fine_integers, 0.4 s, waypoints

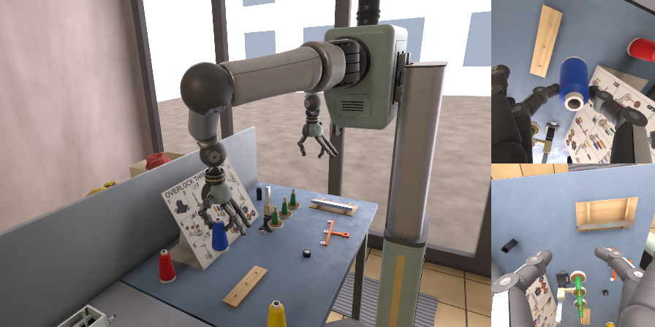R 323 -301 248, 0 0 -100, -100 0 0, 56, tips 0 -38 145, 23 102 129, 0 36 146, -23 103 129. L 378 353 200, 0 0 -100, 96 27 0, 33, tips 0 27 144, 23 -85 142, 0 -23 146, -23 -87 141. Base. Camera -170 1039 701, 51 -80 -33, -85 -52 -5
32317,-30055,24761,22155,-22247,-13,5635,0,-3763,14482,2303,10244,12917,0,3643,14633,-2303,10292,12893,37765,35338,19954,-19031,-24986,-9,3266,0,2689,14446,2303,-8496,14167,0,-2347,14621,-2303,-8722,14069,0,0,0

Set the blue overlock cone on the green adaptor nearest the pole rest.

32350,-30073,24751,22160,-22249,-27,5663,0,-3802,14461,2303,10272,12892,0,3723,14681,-2303,10285,12903,36656,25907,22210,-19013,-24956,31,1768,0,980,13948,2303,-7914,14461,0,166,13613,-2303,-8235,14364,0,1,2
